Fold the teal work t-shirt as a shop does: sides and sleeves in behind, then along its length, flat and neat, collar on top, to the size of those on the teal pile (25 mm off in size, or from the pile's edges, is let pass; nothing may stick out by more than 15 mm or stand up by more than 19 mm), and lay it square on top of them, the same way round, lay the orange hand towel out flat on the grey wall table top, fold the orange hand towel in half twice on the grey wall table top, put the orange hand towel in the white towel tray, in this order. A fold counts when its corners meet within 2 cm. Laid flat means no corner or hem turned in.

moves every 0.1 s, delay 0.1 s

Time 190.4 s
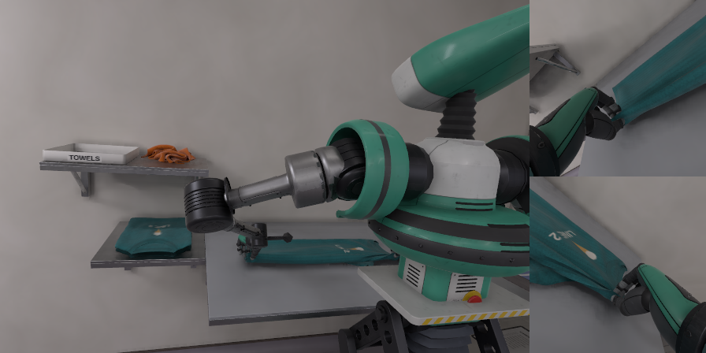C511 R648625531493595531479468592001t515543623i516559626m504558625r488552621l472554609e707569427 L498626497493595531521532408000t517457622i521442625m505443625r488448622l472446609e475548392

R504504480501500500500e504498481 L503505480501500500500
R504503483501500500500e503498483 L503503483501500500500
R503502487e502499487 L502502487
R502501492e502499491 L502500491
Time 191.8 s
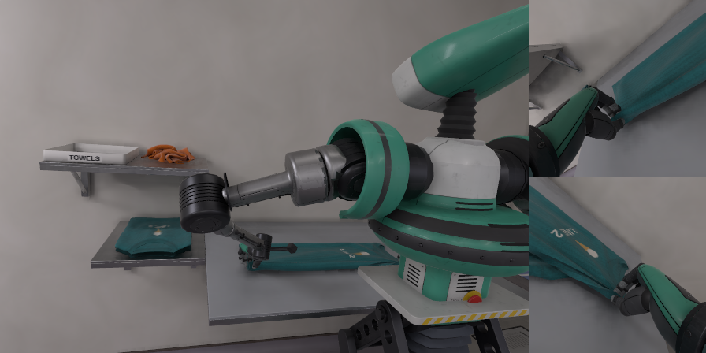C511 R650627521493594533479466592001t515543623i516559626m504558625r488552621l472554609e709568417 L500628487492594533521534408000t517457622i521442625m505443625r488448622l472446609e474545387

R498487511 L498487511
R497481515 L497482515
R497478517500501501500e505491519 L496477517
R496475519e505490521 L495475519499500500500
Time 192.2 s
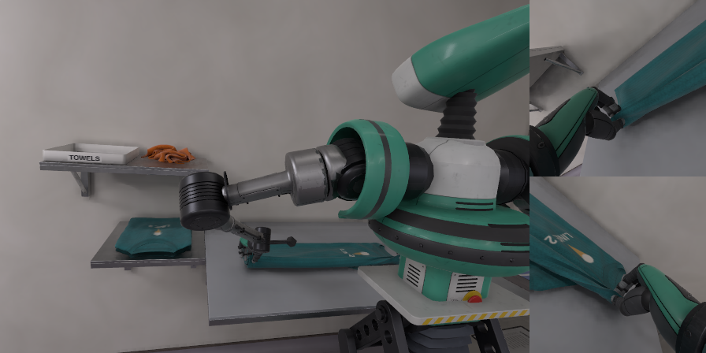C511 R649622525493594533479466592001t515543623i516559626m504558625r488552621l472554609e709567421 L499624491492594533521534408000t517457622i521442625m505443625r488448622l472446609e474544388

R496475520e503492521 L496475520
R496475520499500500500e501493520 L496476520
R496475520 L496476520
R496474520 L495475520499499500500
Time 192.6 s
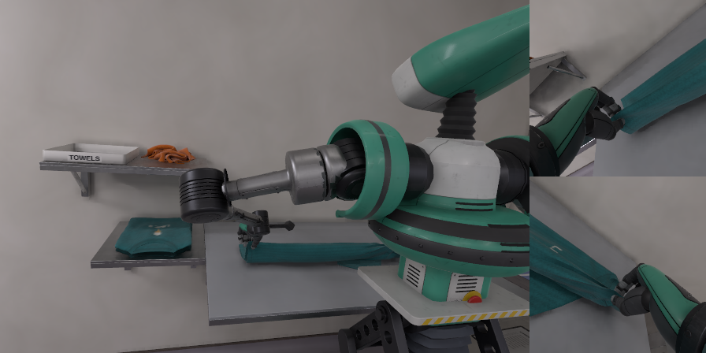C511 R647612532492594532480467592001t515543623i516559626m504558625r488552621l472554609e711563429 L498614499493594532521533408000t517457622i521442625m505443625r488448622l472446609e473542391

R496475520 L495474520
R497474520499500500500 L496473520
R497473521 L496473520
R496473520 L496473520499500500500
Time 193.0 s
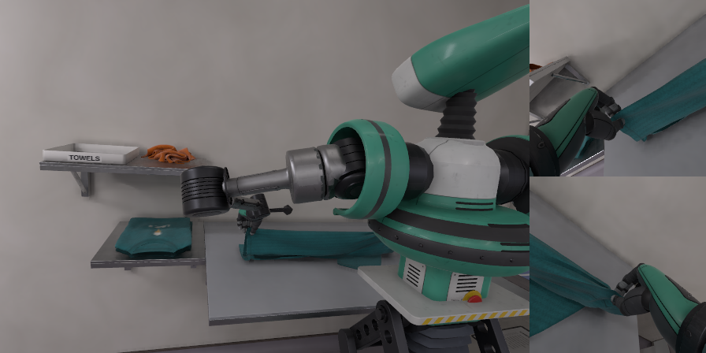C511 R645602540493595532480468592001t515543623i516559626m504558625r488552621l472554609e709562437 L495604507492595531522532408000t517457622i521442625m505443625r488448622l472446609e473541395

R495473520 L495473520
R496473520499500500500 L495473520
R496473521 L496474519
R496474521 L496474520499500500500
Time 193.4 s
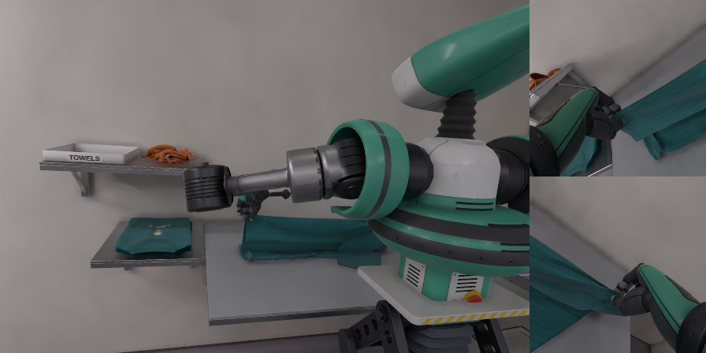C511 R644591548493595530480469593001t515543623i516559626m504558625r488552621l472554609e706561445 L494593515493595530521531407000t517457622i521441625m505443625r488448622l472446609e473540399

R496475520500500499500 L496475520
R496476521 L495476521
R496477522 L495477521
R495479522500500500500 L495478522500500500500e504496519
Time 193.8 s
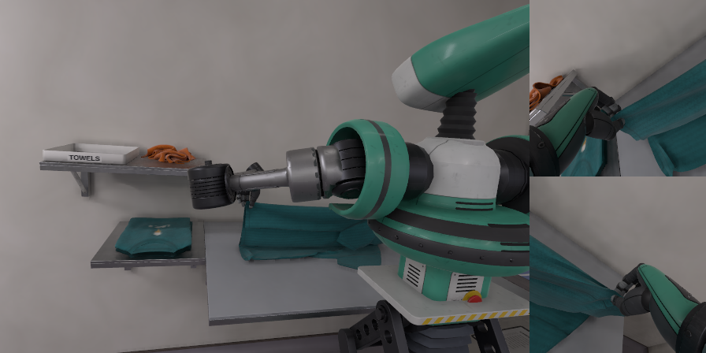C511 R642581557493595530479470593001t515543623i516559626m504558625r488552621l472554609e701560453 L492583523493595529521530407000t517457622i521441625m505443625r488448622l472446609e474540406

R495480522 L495480523
R495483523 L495482523
R496483525 L495483524
R495484525 L495485524
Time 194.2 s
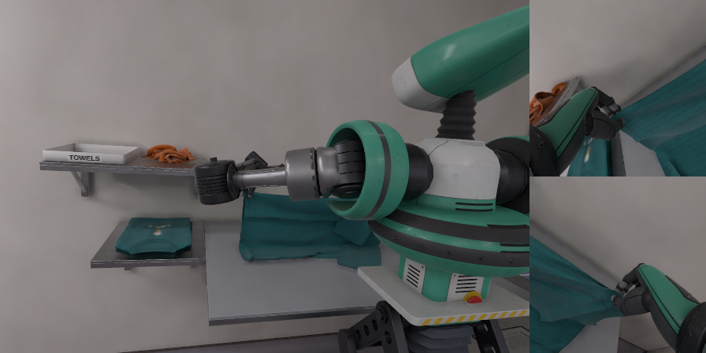C511 R640573566493595529480470593001t515543623i516559626m504558625r488552621l472554609e694559461 L490575533493596529521529407000t517457622i521441625m505443625r488448622l472446609e476539414

R495485525 L495486525
R495486526 L495487526
R495487527 L494487527
R495488527 L495488527
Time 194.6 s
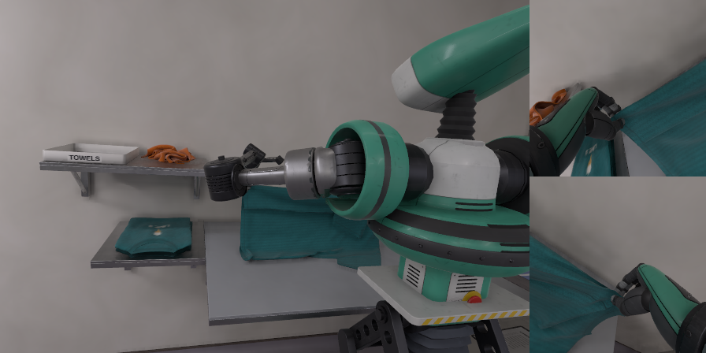C511 R637568576493596529480470593001t515543623i516559626m504558625r488552621l472554609e686557470 L487570543493596529521529407000t517457622i521441625m505443625r488448622l472446609e480538423

R495489527 L495489526
R496491523 L495492523
R496493518 L496493519
R498495512501500500500 L497496513
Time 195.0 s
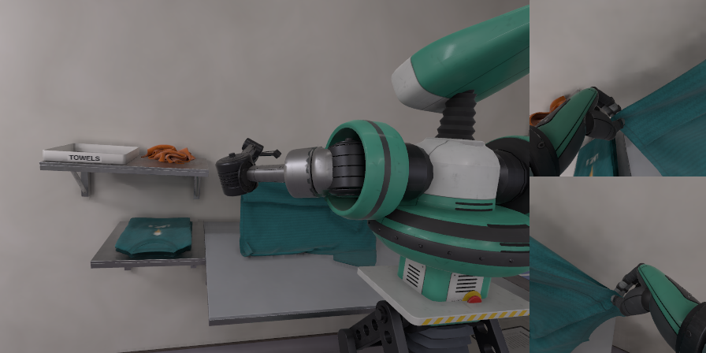C511 R635564587493596529480471593001t515543623i516559626m504558625r488552621l472554609e677552477 L485566553493596529521529407000t517457622i521441625m505443625r488448622l472446609e486537433

R499497508 L498497507
R500498503
L500498500500500500500
hold
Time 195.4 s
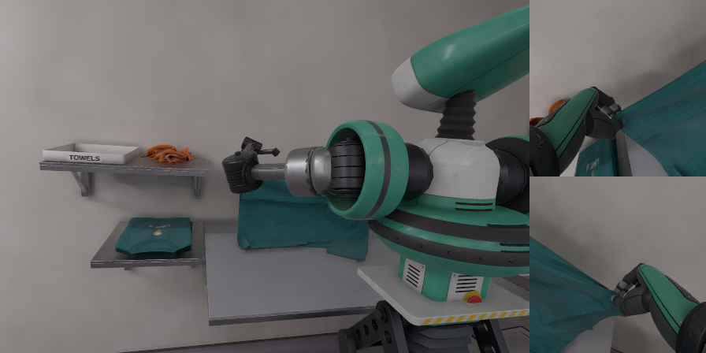C511 R634562591493595529479470593001t515543623i516559626m504558625r488552621l472554609e674550479 L484565557493595529521530407000t517457622i521441625m505443625r488448622l472446609e489536437

L500499500
hold
hold
hold
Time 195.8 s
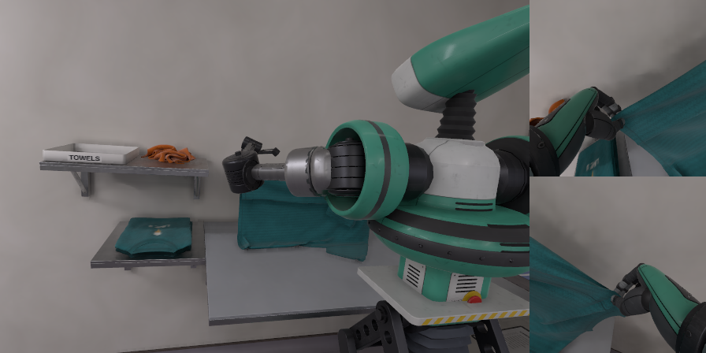C511 R634562590493595529479470593001t515543623i516559626m504558625r488552621l472554609e674550479 L484565557493596529521529407000t517457622i521441625m505443625r488448622l472446609e489536437

hold
hold
hold
hold
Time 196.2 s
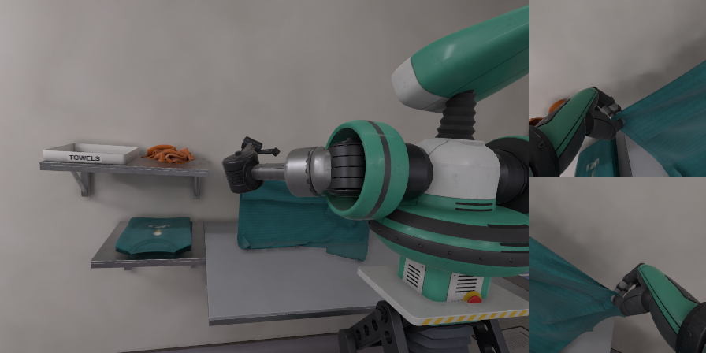C511 R634562590493595529479470593001t515543623i516559626m504558625r488552621l472554609e674550479 L484565557493596529521530407000t517457622i521441625m505443625r488448622l472446609e489536437

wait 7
R501500499 L500500498
R501502497 L501501496
R501504493 L501503492
R501506489499499499500 L502505488
R502509486 L503508484e489502485
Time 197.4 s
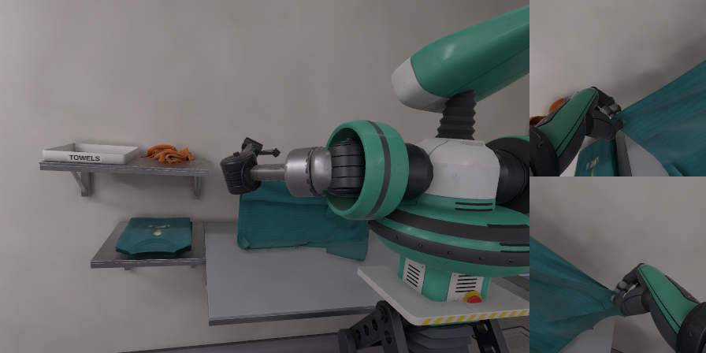C511 R634563589493595529479470593001t515543623i516559626m504558625r488552621l472554609e675551478 L484565556493596529521530407000t517457622i521441625m505443625r488448622l472446609e488537436

R503512484 L503510483e488501482
R503514483 L503512482
R504515482e517509486 L504514481
R504515482 L504514482
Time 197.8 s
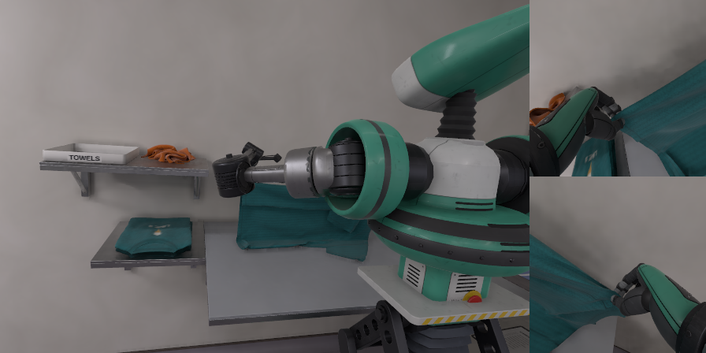C511 R635569583494596529478471593001t515543623i516559626m504558625r488552621l472554609e680555474 L486570549493596529521530407000t517457622i521441625m505443625r488448622l472446609e484538429

R504515482 L503515482
R504515483 L503515482
R504516483 L503515482
R504517483 L504516483
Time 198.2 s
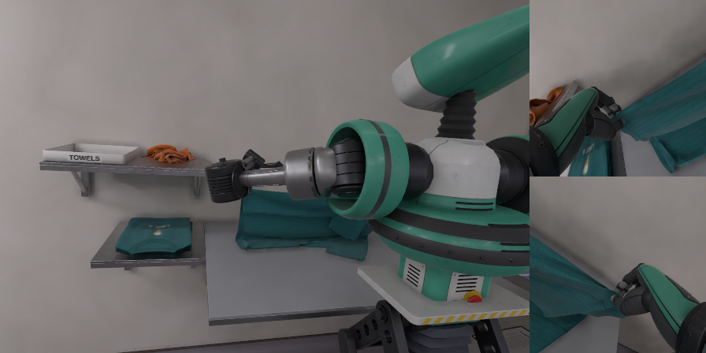C511 R637575576494596529478470593001t515543623i516559626m504558625r488552621l472554609e686558469 L487576541493595529521530407000t517457622i521441625m505443625r488448622l472446609e480540422

R504517483 L504517484
R504517484 L503518484
R504517484 L503518484
R503518483 L503518485
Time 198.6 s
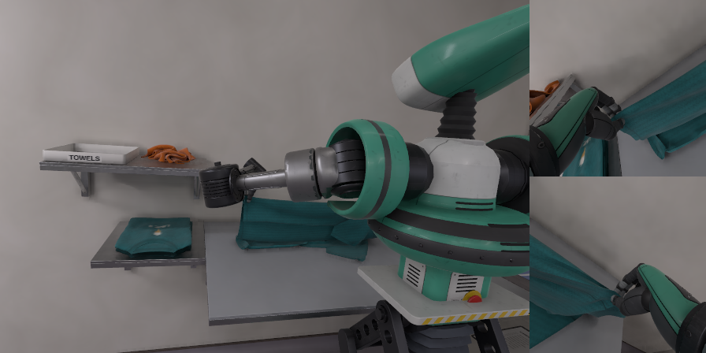C511 R639582569494596529478470593001t515543623i516559626m504558625r488552621l472554609e691561463 L489583535493596529521530407000t517457622i521441625m505443625r488448622l472446609e478542416

R503518484 L502518486
R503516487 L502517488
R503513490 L502514490
R502509493 L501509493
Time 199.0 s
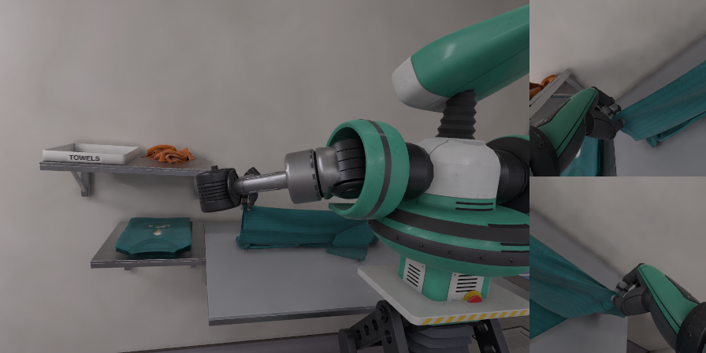C511 R640589563494596529478471593001t515543623i516559626m504558625r488552621l472554609e695563457 L490591530493596529521530407000t517457622i521441625m505443625r488448622l472446609e477543412

R501505495 L501506496
hold
hold
hold
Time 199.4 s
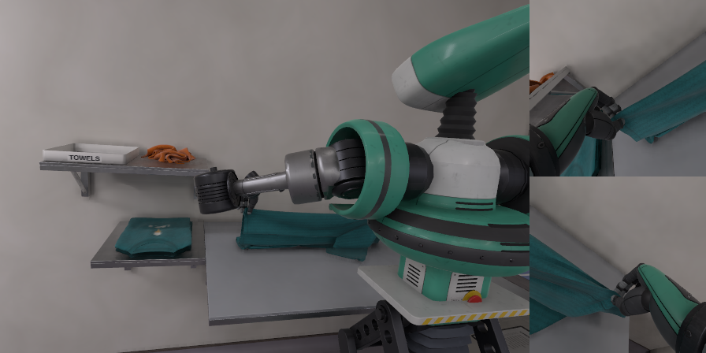C511 R640591562494596529478471593001t515543623i516559626m504558625r488552621l472554609e696564455 L491593528493596529521529407000t517457622i521441625m505443625r488448622l472446609e477544410

hold
L500499499501500500500
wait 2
L499500500
hold
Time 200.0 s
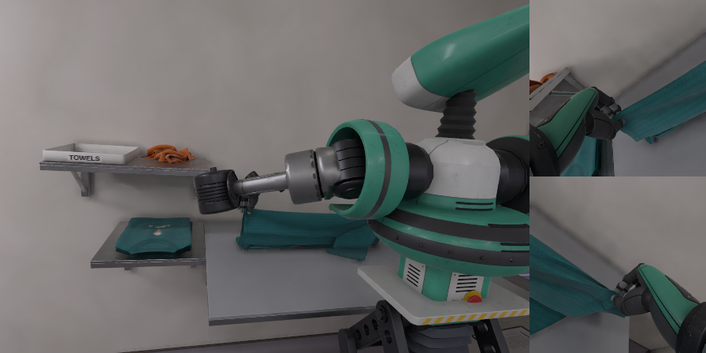C511 R640591562494596529478471593001t515543623i516559626m504558625r488552621l472554609e696564455 L491593528493595529521530407000t517457622i521441625m505443625r488448622l472446609e477544410

hold
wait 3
R501501498 L501501498
R501503497 L501503497
R502506493 L501506493
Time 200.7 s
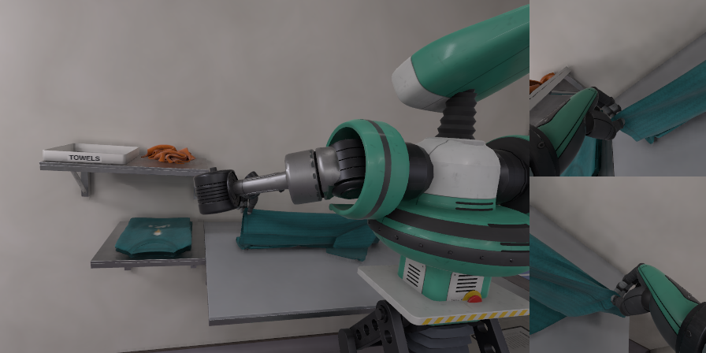C511 R640591562494596529478471593001t515543623i516559626m504558625r488552621l472554609e696564455 L491593528493595529521530407000t517457622i521441625m505443625r488448622l472446609e477544410

R502509490501501501500 L501509490
R503513486 L502513486
R503516483 L503515484501500500500
R504518482 L504517482
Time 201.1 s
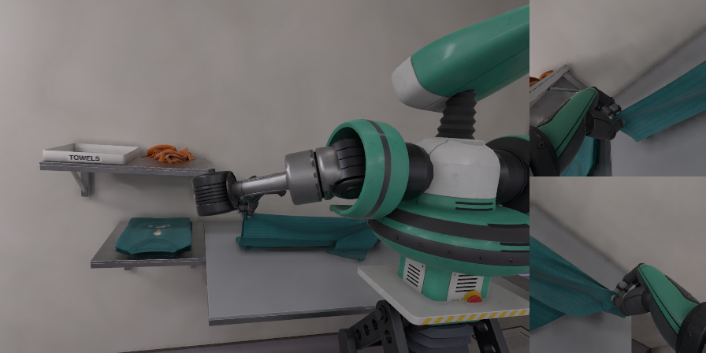C511 R641595558493595530479470593001t515543623i516559626m504558625r488552621l472554609e699565451 L491597525493595529521530407000t517457622i521441625m505443625r488448622l472446609e476545407

R504518481 L504518481
R504518481 L504519481
R503518481501500500500 L503519482501500500500
R504518482 L503518482
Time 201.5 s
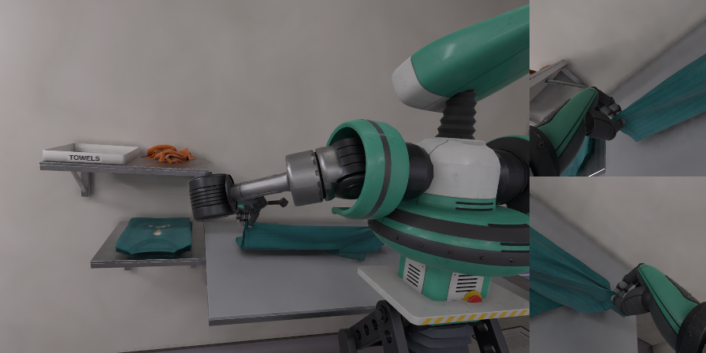C511 R643602551493595530479470593001t515543623i516559626m504558625r488552621l472554609e702566445 L493604517493595530521531407000t517457622i521441625m505443625r488448622l472446609e475546402

R504519482 L503518482
R504519482 L504519482e498499491
R504519482501500501500e506501484 L504520482501500500500
R504519482e505501484 L504520482
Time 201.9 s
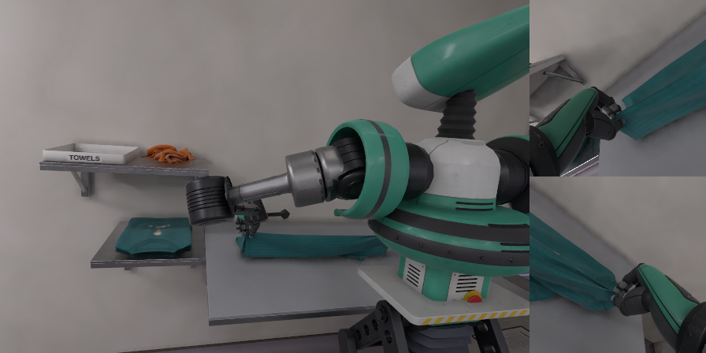C511 R644610543493595531479469593001t515543623i516559626m504558625r488552621l472554609e705567438 L495611510493595531521532408000t517457622i521441625m505443625r488448622l472446609e475546397

R504519482e504502484 L504519482
R504519481e502504483 L503519482
R504519481501501500500e501504483 L503518482
R503516482e501503482 L503517482501500500500
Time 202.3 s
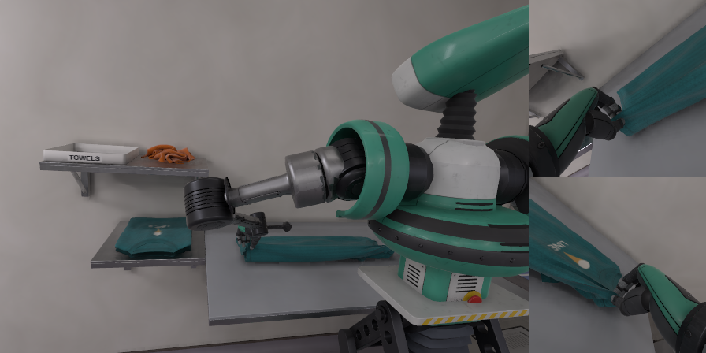C511 R646618536492595531479468592001t515543623i516559626m504558625r488552621l472554609e707567432 L497619503493594532521533408000t517457622i521441625m505443625r488448622l472446609e475547394

R503515482501500500500e501503482 L504516482
R504513482 L504514481501500500500
R504512482 L503511482
R503508484 L503508485
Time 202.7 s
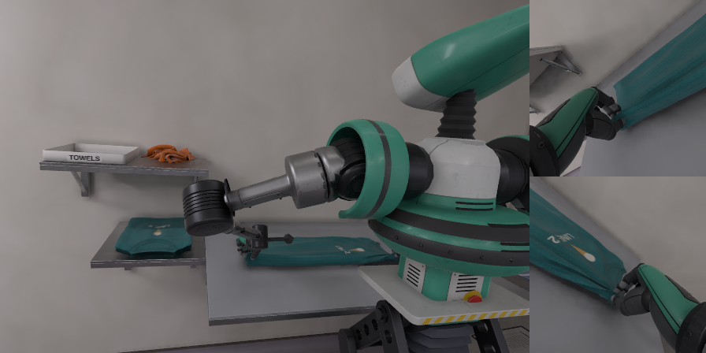C511 R647624529492594533479466592001t515543623i516559626m504558625r488552621l472554609e707569425 L498626496493594534521534408000t517457622i521441625m505443625r488448622l472446609e475548390

R503505487 L502505488
R502502492 L502503491
R501501495 L501501494
hold
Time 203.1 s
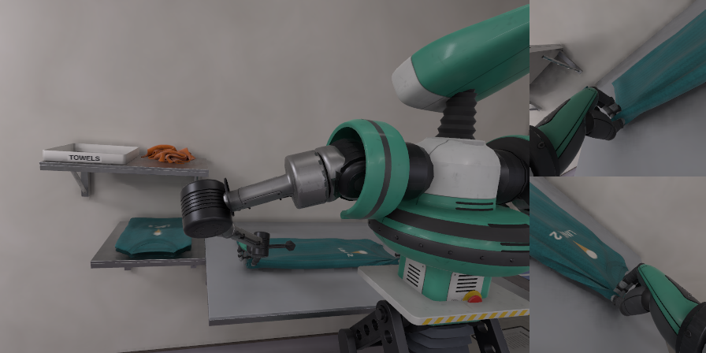C511 R649626524492594533479466592001t515543623i516559626m504558625r488552621l472554609e708569420 L499628491493594534521535409000t517457622i521441625m505443625r488448622l472446609e475548387

hold
R500500500501500500500
hold
hold
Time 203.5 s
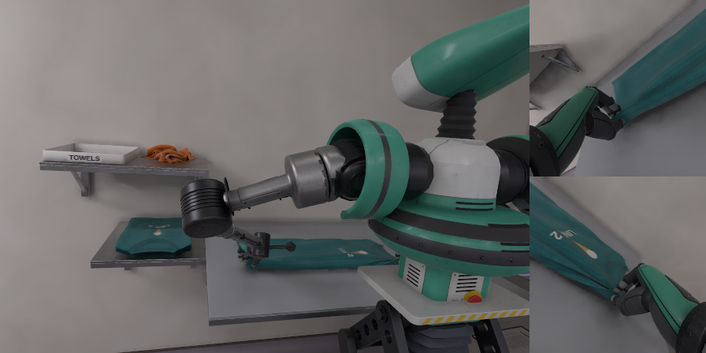C511 R649627523492594533479466592001t515543623i516559626m504558625r488552621l472554609e708569419 L500628490493594534521534408000t517457622i521441625m505443625r488448622l472446609e475547387

hold
R501500499t503525487i504480492 L500500499t502477489i499518493m500508497r500499500
R501500497499500499500t502513495i504486495m500495498r499503500l500503500 L500501497500499500500t500489495i500510496m500504498r500496500l500496500
R501500495498500499500t500493501i503501499m500504500r500508500l500510500 L501501495499499500500t498509501i500497499m499494500r500489500l500491500
R501500493497500499500t498492501i500500499m500501500r500507500l501505500 L501500493498500500500t498509502i500499500m499498500r500493500l499493500
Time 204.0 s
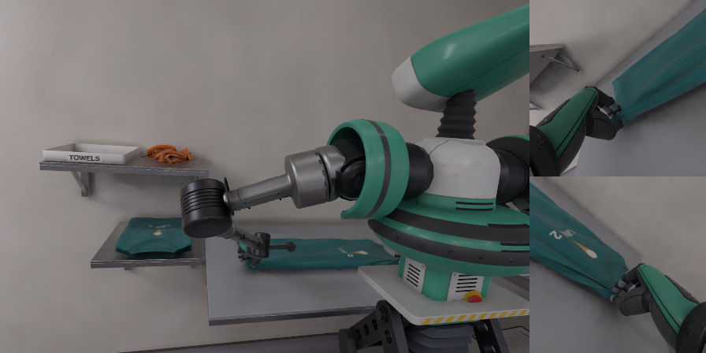C511 R649627523492594533479466592001t517543623i521559626m504558625r488552621l472554609e708569419 L500629490493594534521534409000t517457622i521441626m505442625r488447622l472445609e475547387

R502500491496500499500t497486501i500506499m500507500r500509500l500507500 L502500491496500500500t498516502i500493500m499493500r500492499l500493500
R503500489494500499500t498484501i501509500m500508500r500509500l501507500 L502500488494500499500t499514501i500492500m500493500r500492500l500492500
R503499487493500499500t499491500m500507500r500508500l500509500 L504500487492500498500t500508501i500493500l501492500
R503498486492500499500i500504500 L503499486492500498500i500497500
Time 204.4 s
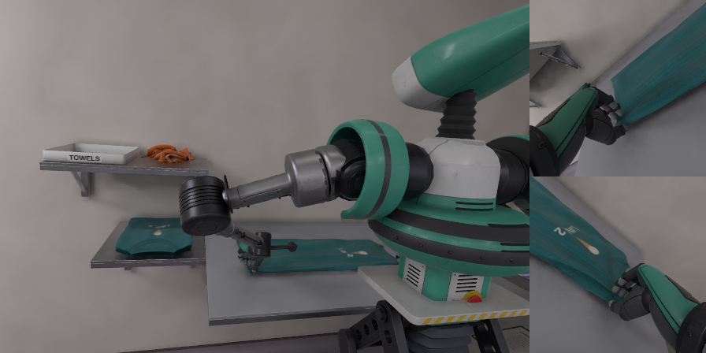C511 R650627519494596528479471593020t515529624i521564625m504564625r488563621l473563610e710566419 L500629486493595529522530407021t515471624i521436625m504435625r488436621l472436610e474545386

R503497485491500498500 L503497486492500498500
R503494486491500498500i500501500m500501500r500502500l500502500 L503494486492500498500i500499500m500499500r500499500l500498500
R503490487492500498500 L503490487492501499500
R504485489494500499500t500498500i500503500m500503500r500503500l500503500 L502485489493501499500t500502499i500498500m500498500r500498500l500498500
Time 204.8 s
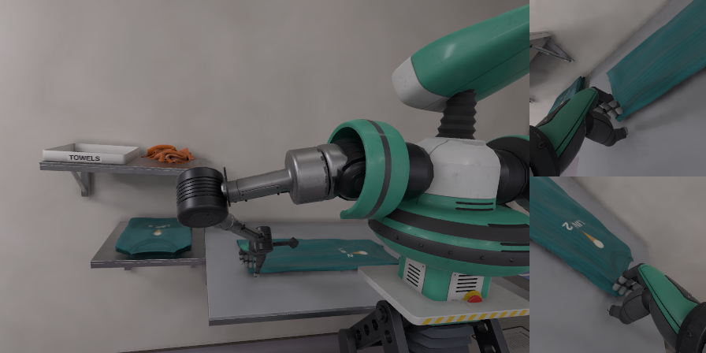C511 R651626513496598517478483596027t515526624i521568625m504568625r488568621l473570610e714559421 L502628480496598518523518404027t515474625i521433625m504432625r488432622l472430609e473541385

R503479492494500499500 L501479492494500499500i500498500m500498500r500497500l500498500
R501473496495500499500t500496500i500503500m500503500r500503500l500504500 L501473495495500499500i500498500
R500471499495500499500m500502500r500503500e510470515 L501471497495500499500t500503500i500497500m500497500r500497500l500497500
R500473500496500499500m500502500 L500473499
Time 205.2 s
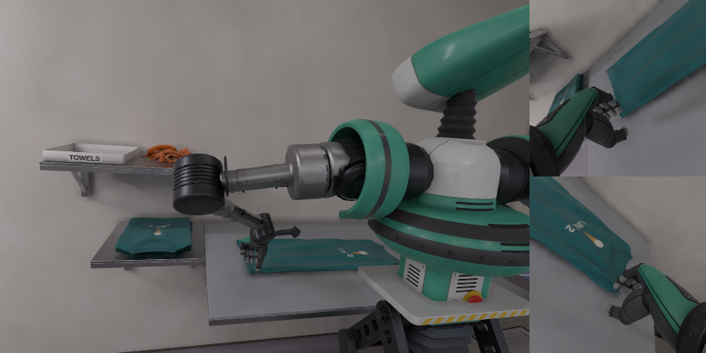C511 R652618509498600509478491597032t515524624i521571625m504571625r488571621l473573610e719549425 L503620476498600510522510403031t515476624i521430625m504430625r488429622l472428609e472534383

R500483500 L500484500498500499500
R500493500 L500493501
hold
hold
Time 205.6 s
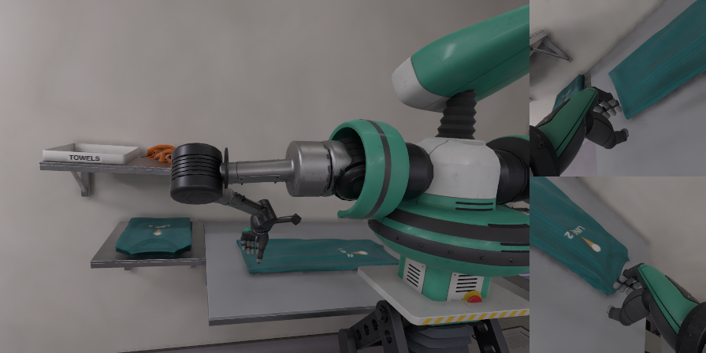C511 R652611509499600506478494597036t515522624i521572625m504572625r488573621l473575610e721542428 L503613476499600506523506403035t515478624i521428625m504428625r488427622l472425609e471530382

hold
R499497502i500501500l500501500 L502497502t500501500i500499500r500499500l500499500
R497494505500499500500t500498500i500502500m500502500r500502500l500502500 L505494505500499500500t500503500i500498500m500498500r500498500l500498500
R493488510500497501500 L510487510
R489483515499495501500t500497500i500503500m500503500r500503500l500503500 L515482515500498499500t500503500i500497500m500497500r500497500l500497500
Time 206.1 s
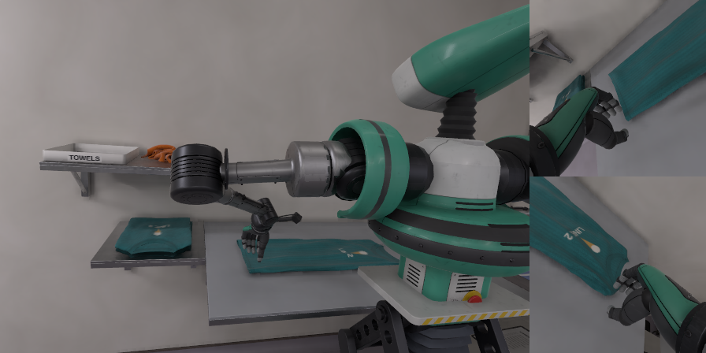C511 R651610510499600506477494597037t515521624i521573625m504573625r488573621l473575610e721542429 L504612476499600506523506403037t515479624i521427625m504427625r488426622l472425610e471530382

R485476521500494501500t500497501i500503501m500503500l500503500 L520474520500497498500t500503500i500497500m500497500l500497500
R482471525500493501500t500497501r500502500 L525470524500496498500t500503500i500497500r500497500l500497500
R480468527500492501500t501496500i500504500m500503500r500503500l500503500 L528466526501496498500t500504500i500497500m500497500r500497500l500497500
R479466528499491501500t501498500i500502500m500501500r500502500 L529465527501496498500
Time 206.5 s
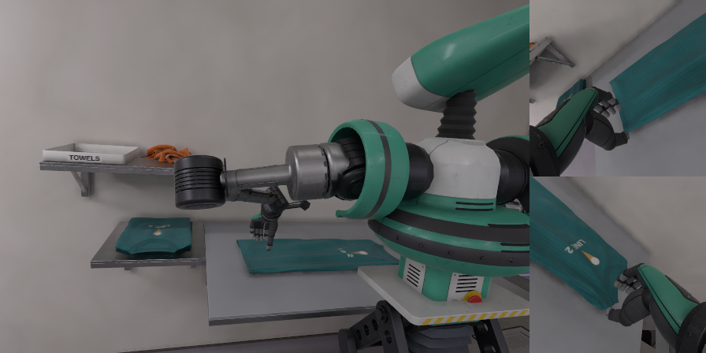C511 R646601517498600505470494595044t514518625i521576626m504576625r488576621l473579610e718545435 L511602484501600507527506404044t515482624i521424625m504424625r488423622l472421610e472536388

R479466528499491501500t500496500i500504500m500504500r500505500l500504500 L529465527500496498500t500504500i500496500m500496500r500496500l500496500
R479466528500491501500t500498500i500502500m500502500r500502500l500502500 L529465528500496498500t500502500i500498500m500498500l500498500e512519542
R480466529500491501500t500495500i500505500m500505500r500505500l500505500 L529465527500496498500t500505500i500495500m500495500r500495500l500495500
R480466529500492501500t500498500i500501500m500502500r500501500l500501500 L529465527501496499500t500502500i500498500m500498500r500498500l500498500
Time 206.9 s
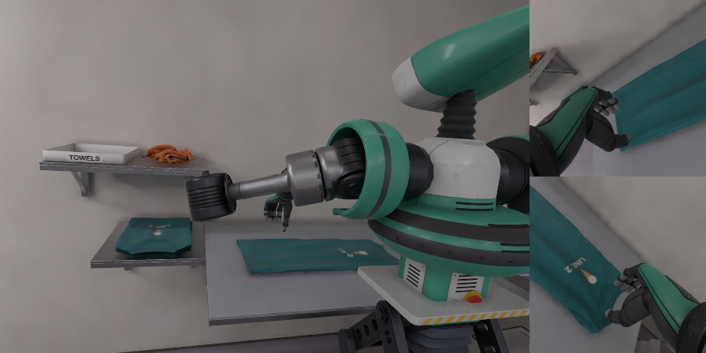C511 R637588528496600503459495591051t515514625i521580626m504580625r487581621l472582610e710554446 L523589495503600507532506406051t515486624i521420625m504420625r488419622l472417610e475545402

R480466528500492501500t500494500i500505500m500505500r500505500l500505500 L529465527501496498500t500505500i500495500m500495500r500495500l501497500
R480466527500492501500t500498500i500502500m500502500r500502500l500501499 L529465527501496498500t501502500i500498500m500498500r500498500
R480466528500492501500t500494500i500506500m500506500r500506500l501502500 L529465527500496498500t501506500i500494500m500494500r500495500l501498500
R480466528500492501500t500498500i500502500m500503500r500503500l500502499 L529466527500496498500t500502500i500498500m500498500r500499500l500498500
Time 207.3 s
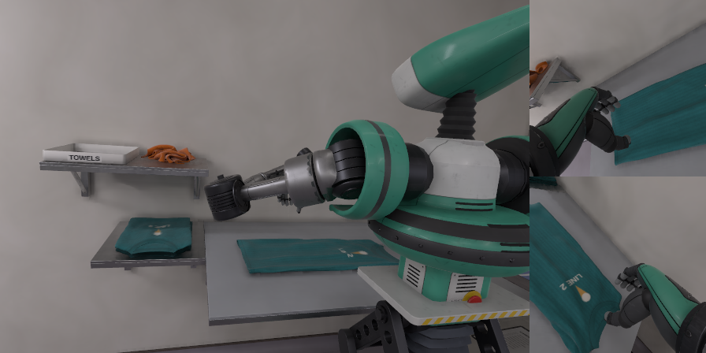C511 R629574539495600502448496586060t515509625i521584626m504584625r487584621l472587610e699557459 L534575507505600508538506408060t515490624i521416625m504416625r488415622l473414610e483549421

R480467527500492501500t500494500i500506500m500506500r500506500l500504499 L528466526500496498500t500506500i500495500m500495500r500495500l500494498
R481468526501492501500t500497500i500503500m500503500r500503500l500504499 L527468525501496498500t500502500i500499500m500499500r500498500l500497499
R483472522501493501500t500495500i500505500m500504500r500504500 L524472521501497499500t500505500i500495500m500495500r500495500l500496498
R487477518500495501500m500503500r500503500l500503499 L519477517501497499500t500501500i500498500m500498500r500498500l499497499e520486524
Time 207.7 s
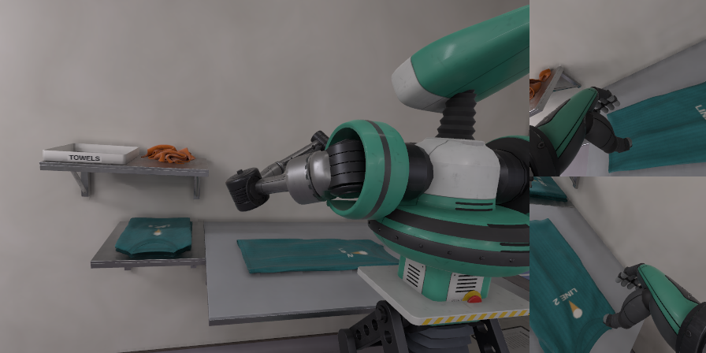C511 R621561550494600501439496579070t515505625i521589626m504589625r487590622l472590609e686552472 L545561518507599509543505410069t515495624i521411625m504411625r488411622l473411609e494547438

R491484512500496501500l500502499 L513483512t500503500i500497500m500497500r500497500l499495498
R495490507l500502499 L508489507
R497495503 L504495503
hold
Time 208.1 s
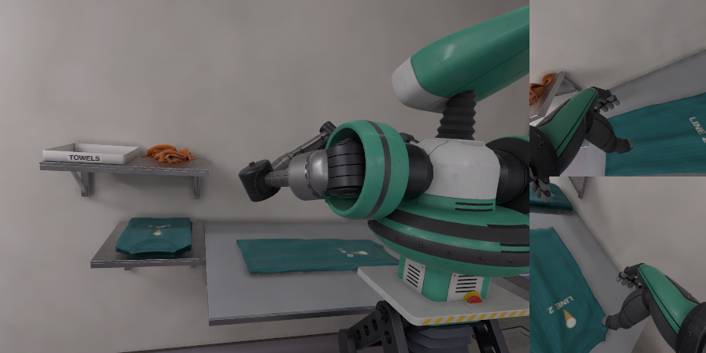C511 R617554555493600500434495575076t515502625i521592626m504592625r487593622l473591608e679548478 L551554524508599510546505411074t515498624i521409625m504409625r488408622l473409609e500543446

R500500500
hold
hold
R500501500 L500502500
R500505500e500506500 L500506500e504512501
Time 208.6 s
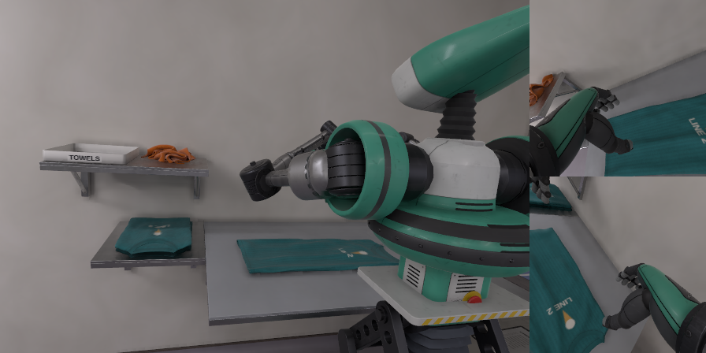C511 R616553556493600500434495575076t515502625i521592626m504592625r487593622l473591608e678548478 L552553524508599510546505411075t515498624i521408625m504408625r488408622l473409609e501543446

R500512500e499513501 L500512500e506523502
R500519500e498522502 L500518500e507531503
R500523501e498526503 L499522501500499500500e506533503
R500527501e499529502 L500527500e505536503
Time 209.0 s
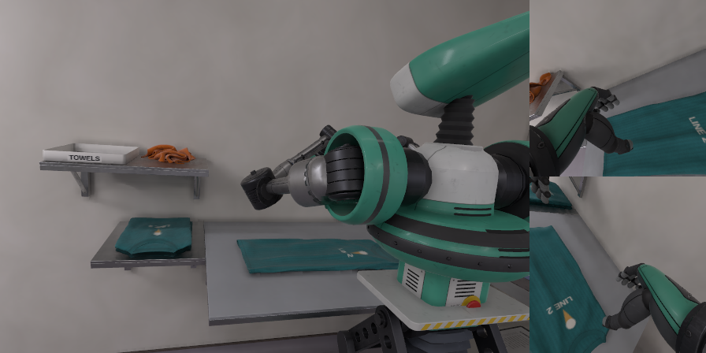C511 R617558556493600500434495575076t515502625i521592626m504592625r487593622l473591608e678552478 L552558524508599510546505411075t515498624i521408625m504408625r488408622l473409609e502550446

R500527500e499529502 L500528500499500500500e504536503
R500524499e499527503 L500525500e504533503
R500520499e499524504 L500520500e503529504
R500520500499500500500e500523504 L500520500e502528504
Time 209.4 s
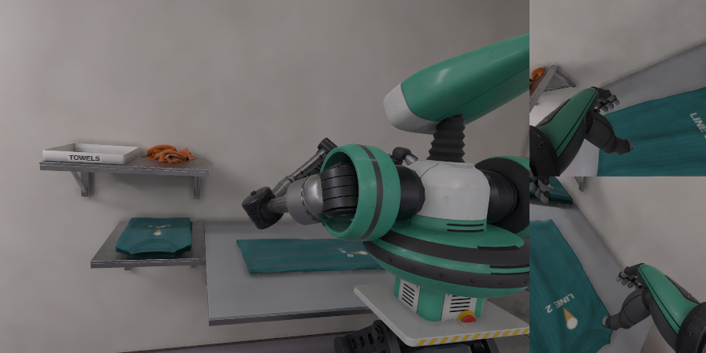C511 R617569556493600500434495575076t515502625i521592626m504592625r487593622l473591608e678564479 L551569524508599509546504411075t515498624i521408625m504408625r488408622l473409609e504564448

R500520500e500523505 L499520500e502528505
R500522500e500525504 L500522500e502529505
R500521500e500526504 L500521500e502529505
R500522500e500526504 L500521500e503529505
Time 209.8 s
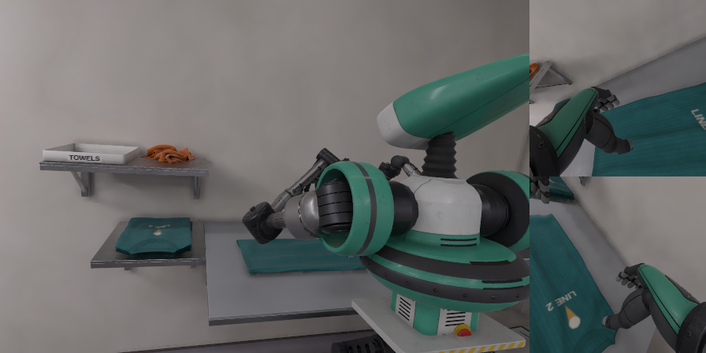C511 R616578556493600499434496575076t515502625i521592626m504592625r487593622l473591608e678574480 L551578524508599509546504411075t515498624i521408625m504408625r488408622l473409609e505576449

R500520500e501525505 L500521500e503529506
R500522500e501526505 L500523500e503531506
R500523500e501527505 L500523500e503531506
R500522500e501527505 L500522500e503531506
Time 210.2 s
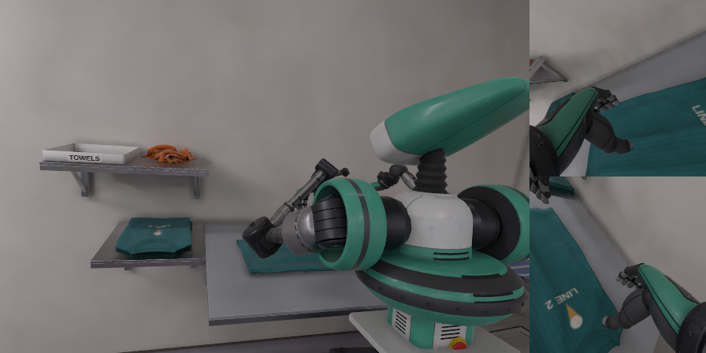C511 R616587556493600499435496575076t515502625i521592626m504592625r487593622l473591608e678585482 L551587524508599509546504411075t515498624i521408625m504408625r488408622l473409609e506588451

R500520500e501526505 L500521500500500499500e504530507
R500520499e501526506 L500520499e504531507
R500520499e501527506 L500521499e503529508
R500520500e501527506 L500519499e498524509
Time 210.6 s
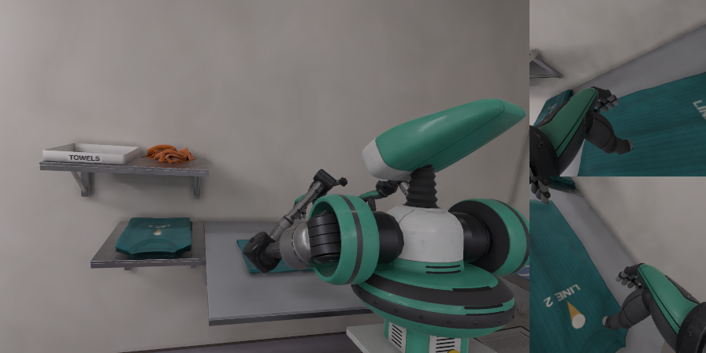C511 R616596556493600500435496575076t515502625i521592626m504592625r487593622l473591608e679596484 L551596524509599509546504411075t515498624i521408625m504408625r488408622l473409609e507601454

R500518500e500526507 L500518500e491517510
R500513499e500524509 L500513499e489511512
R500507498501500500500e500517507 L500507499501500501500e491506510
R500501499e500508504 Le495501505
